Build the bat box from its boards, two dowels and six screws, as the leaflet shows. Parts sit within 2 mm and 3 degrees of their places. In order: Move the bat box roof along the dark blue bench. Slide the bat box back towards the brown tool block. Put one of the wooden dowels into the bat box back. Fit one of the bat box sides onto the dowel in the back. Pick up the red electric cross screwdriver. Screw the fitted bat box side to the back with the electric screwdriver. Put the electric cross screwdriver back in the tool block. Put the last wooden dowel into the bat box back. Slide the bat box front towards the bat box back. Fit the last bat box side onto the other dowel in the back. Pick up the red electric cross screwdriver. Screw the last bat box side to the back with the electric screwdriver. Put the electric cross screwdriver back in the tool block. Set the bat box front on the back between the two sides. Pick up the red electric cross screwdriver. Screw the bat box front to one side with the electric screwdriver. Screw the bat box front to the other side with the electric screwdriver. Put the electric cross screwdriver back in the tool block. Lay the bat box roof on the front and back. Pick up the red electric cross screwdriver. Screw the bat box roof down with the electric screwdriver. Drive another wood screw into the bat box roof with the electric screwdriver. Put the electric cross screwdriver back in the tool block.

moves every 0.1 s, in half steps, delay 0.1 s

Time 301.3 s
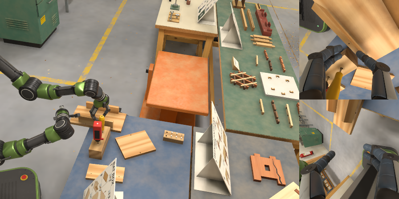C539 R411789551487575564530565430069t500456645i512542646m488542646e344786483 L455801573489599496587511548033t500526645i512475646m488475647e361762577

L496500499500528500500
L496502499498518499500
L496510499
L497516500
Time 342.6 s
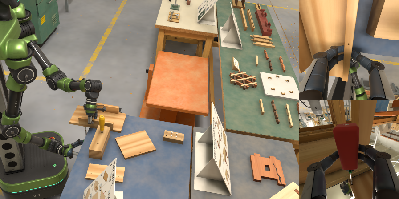C539 R432876578597485521479502598035t500473645i512525646m488525645e331816556 L444814576503599511486512402009t500511643i512485646m488485646e381788635

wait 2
R500496500
hold
R500492500
R500490500
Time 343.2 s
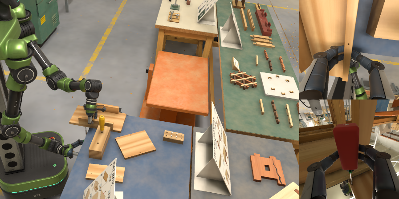C539 R432876578597485521479502598035t500473645i512525646m488525645e330816556 L444814576503599511486512402009t500511643i512485646m488485646e381788635

R500488500
R500490500
R500492503
hold
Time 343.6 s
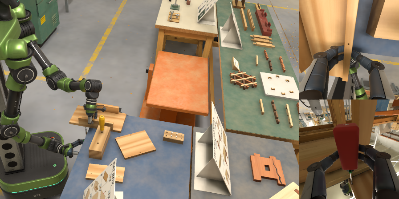C539 R432874578597485521479502598035t500473645i512525646m488525645e329815555 L444814576503599511486512402009t500511643i512485646m488485646e381788635

hold
R500498500
hold
hold
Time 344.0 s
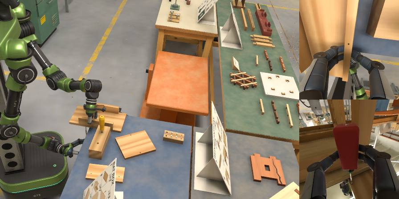C539 R432874579597485521479502598035t500473645i512525646m488525645e329815555 L444814576503599511486512402009t500511643i512485646m488485646e381788635

hold
R500496500
R500494500
R500490500
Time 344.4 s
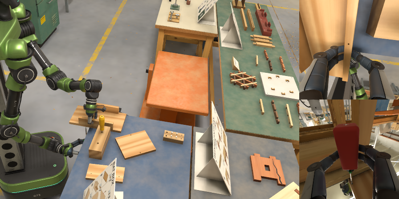C539 R432873578597485521479502598035t500473645i512525646m488525645e329815555 L444814576503599511486512402009t500511643i512485646m488485646e381788635

R500486500
R500486500
R500486500
R502490501
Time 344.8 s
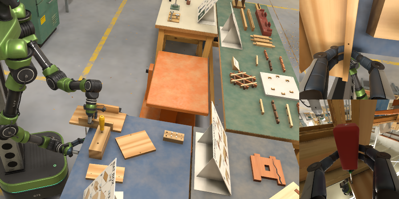C539 R432871578597485521479502598035t500473645i512525646m488525645e327815554 L444814576503599511486512402009t500511643i512485646m488485646e381788635

R502492501
hold
hold
hold
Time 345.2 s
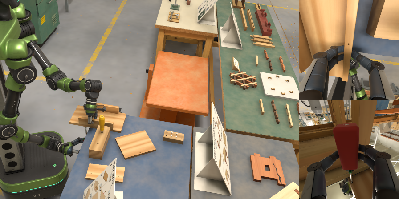C539 R432871578597485521479502598035t500473645i512525646m488525645e327814553 L444814576503599511486512402009t500511643i512485646m488485646e381788635

hold
R499498502
R499496502
R500494503
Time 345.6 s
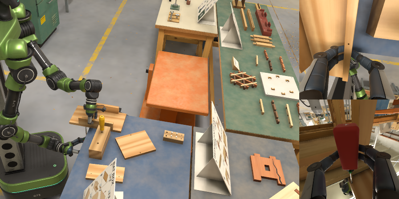C539 R432871579597485521479502598035t500473645i512525646m488525645e327814553 L444814576503599511486512402009t500511643i512485646m488485646e381788635

hold
R502494501
hold
hold
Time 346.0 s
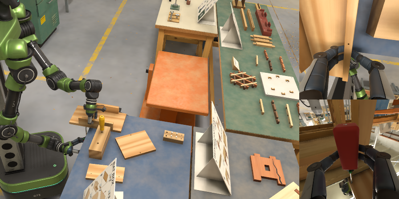C539 R432870579597485521479502598035t500473645i512525646m488525645e327814553 L444814576503599511486512402009t500511643i512485646m488485646e381788635

hold
R502494501
hold
R500492503
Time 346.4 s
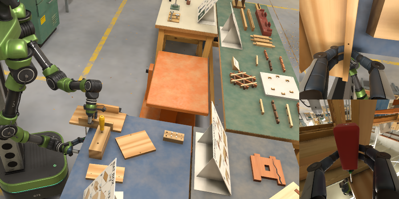C539 R432870579597485521479502598035t500473645i512526646m488525645e327814553 L444814576503599511486512402009t500511643i512485646m488485646e381788635

hold
hold
Ri500472490m500473490
hold
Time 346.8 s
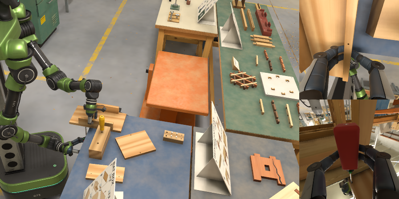C539 R432870579597485521479501598035t500473645i512526646m488525645e327814552 L444814576503599511486512402009t500511643i512485646m488485646e381788635

hold
R500492503
hold
hold
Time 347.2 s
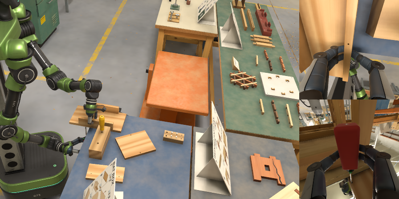C539 R432870579597485521479501598035t500473644i512526647m488525646e327814552 L444814576503599511486512402009t500511643i512485646m488485646e381788635

hold
hold
R500492503
hold
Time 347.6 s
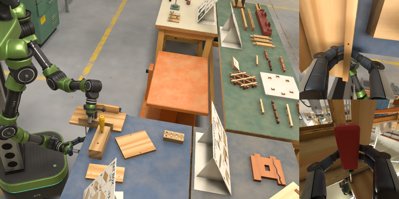C539 R432870579597485521479501598035t500473644i512526647m488525646e327814552 L444814576503599511486512402009t500511643i512485646m488485646e381788635

hold
hold
Rt500532486i500471489m500472489
R500492503
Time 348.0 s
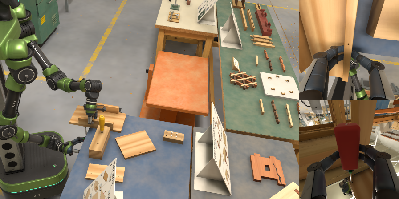C539 R432870579597485521479501598035t500474644i512526647m488526646e327814552 L444814576503599511486512402009t500511643i512485646m488485646e381788635

hold
hold
hold
hold
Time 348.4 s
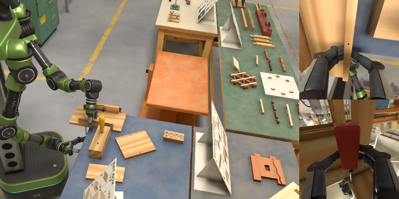C539 R432869579597485521479501598035t500474644i512526647m488525646e327814552 L444814576503599511486512402009t500511643i512485646m488485646e381788635

hold
hold
hold
hold
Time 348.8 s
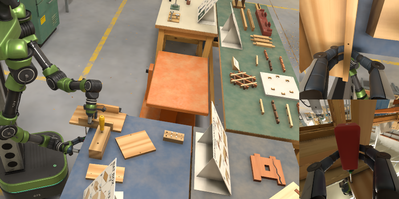C539 R432869579597485521479501598035t500474644i512526647m488525646e327814552 L444814576503599511486512402009t500511643i512485646m488485646e381788635

hold
hold
hold
hold
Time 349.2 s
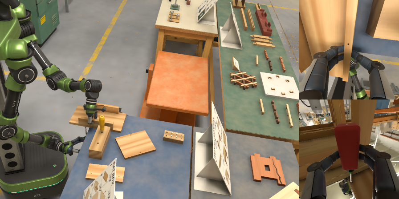C539 R432869579597485521479501598035t500474644i512526647m488525646e327814552 L444814576503599511486512402009t500511643i512485646m488485646e381788635

hold
hold
hold
hold
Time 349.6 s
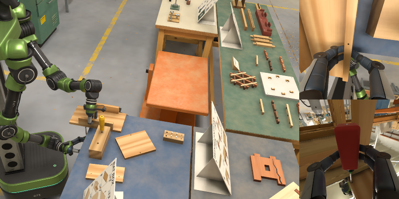C539 R432869579597485521479501598035t500474644i512526647m488525646e327814552 L444814576503599511486512402009t500511643i512485646m488485646e381788635

hold
hold
hold
hold
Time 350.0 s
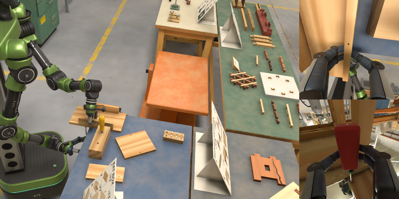C539 R432869579597485521479501598035t500474644i512526647m488525646e327814552 L444814576503599511486512402009t500511643i512485646m488485646e381788635

hold
hold
hold
hold
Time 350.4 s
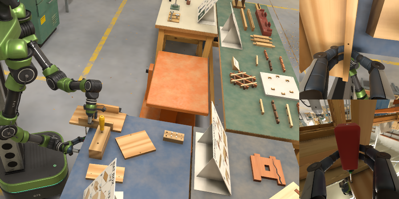C539 R432869579597485521479501598035t500474644i512526647m488525646e327814552 L444814576503599511486512402009t500511643i512485646m488485646e381788635

hold
R500494503
hold
hold
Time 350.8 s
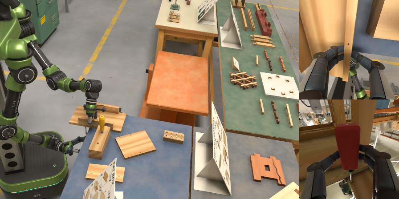C539 R432869579597485521479501598035t500474644i512526647m488525646e327814552 L444814576503599511486512402009t500511643i512485646m488485646e381788635

hold
hold
R499492504
hold
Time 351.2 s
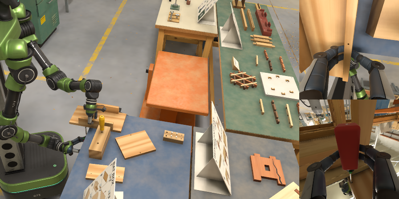C539 R432869579597485521479501598035t500474644i512526647m488525646e327814552 L444814576503599511486512402009t500511643i512485646m488485646e381788635

Ri500470488
hold
hold
hold
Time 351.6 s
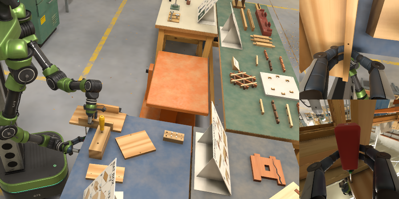C539 R432869579597485520479501598035t500474644i512526647m488525646e327814551 L444814576503599511486512402009t500511643i512485646m488485646e381788635

hold
R499492504
hold
hold
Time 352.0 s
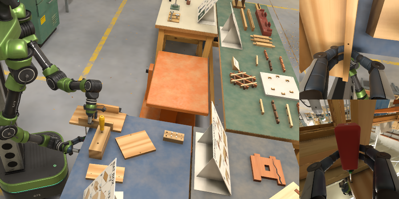C539 R432869579597485520479501598035t500474644i512526647m488525646e327814551 L444814576503599511486512402009t500511643i512485646m488485646e381788635

R502492504t500533484i500471489m500473490
hold
hold
R499492504
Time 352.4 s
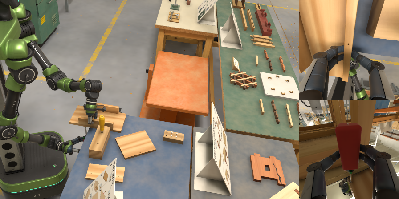C539 R432869579597485520479501598035t500475643i512527647m488526646e327814551 L444814576503599511486512402009t500511643i512485646m488485646e381788635

hold
R499492504
hold
hold
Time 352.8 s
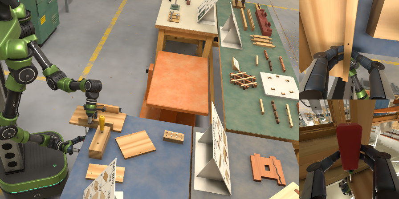C539 R432869580597485520479501598035t500475643i512527647m488526646e328814551 L444814576503599511486512402009t500511643i512485646m488485646e381788635

hold
R499492504
hold
R499492504
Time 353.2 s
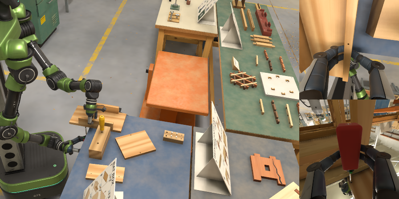C539 R432868580597485520479500598035t500475643i512527647m488526646e328814550 L444814576503599511486512402009t500511643i512485646m488485646e381788635

hold
hold
hold
hold
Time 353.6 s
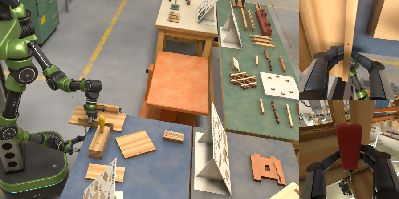C539 R432868580597485520480500598035t500475643i512527647m488527646e328814550 L444814576503599511486512402009t500511643i512485646m488485646e381788635

hold
hold
hold
hold
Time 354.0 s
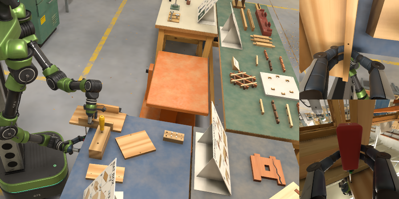C539 R432868580597485520480500598035t500475643i512527647m488527646e328814550 L444814576503599511486512402009t500511643i512485646m488485646e381788635

hold
hold
hold
hold
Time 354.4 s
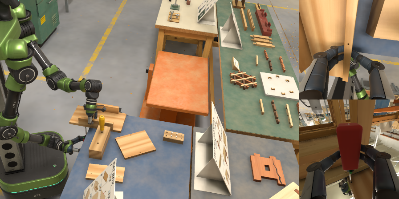C539 R432868580597485520480500598035t500475643i512527647m488527646e328814550 L444814576503599511486512402009t500511643i512485646m488485646e381788635

hold
hold
hold
hold
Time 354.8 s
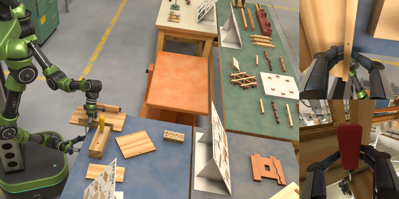C539 R432868580597485520480500598035t500475643i512527647m488527646e328814550 L444814576503599511486512402009t500511643i512485646m488485646e381788635

hold
hold
hold
hold
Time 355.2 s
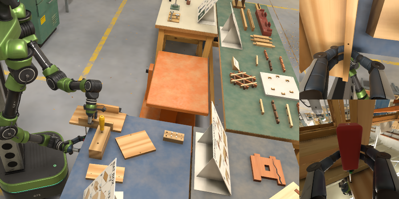C539 R432868580597485520480500598035t500475643i512527647m488527646e328814550 L444814576503599511486512402009t500511643i512485646m488485646e381788635

hold
hold
hold
R500496500
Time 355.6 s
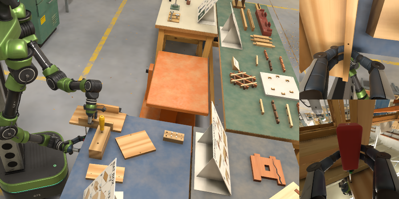C539 R432868580597485520480500598035t500475643i512527647m488527646e328814550 L444814576503599511486512402009t500511643i512485646m488485646e381788635

R500498497
R501498496
R500498497
hold
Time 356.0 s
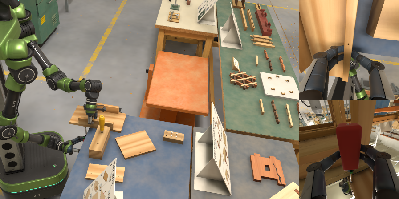C539 R432868579597484521479501598035t500475643i512527647m488527646e327814551 L444814576503599511486512402009t500511643i512485646m488485646e381788635

hold
L498520506
L498516506
L498508506
L498502506
L498498506
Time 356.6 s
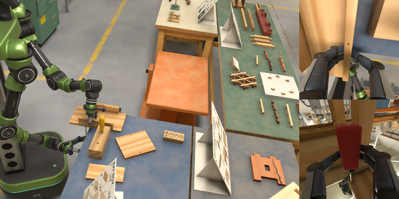C539 R432868579597485521479501598035t500475643i512527647m488527646e327814551 L444814576502599511486512402009t500511643i512485646m488485646e381788635

L498498506499502502500
hold
L497498503500504500500
L497500503
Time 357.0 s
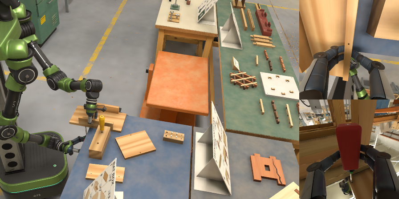C539 R432868579597485521479501598035t500475643i512527647m488527646e327814551 L444814577502599511485511402009t500512643i512485646m488485646e381788635

L497502503500502500500
R499498502 L497506503
L497514503
L497520503
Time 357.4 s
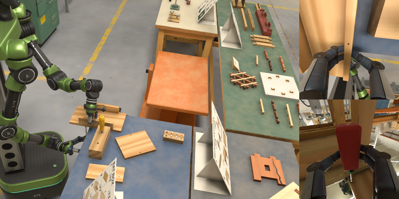C539 R432868579597485521479502598035t500475643i512527647m488527646e327814552 L444814577502599511484511402009t500511643i512485646m488485646e381788635

L497526503
L497528503
L497530503
L497530503
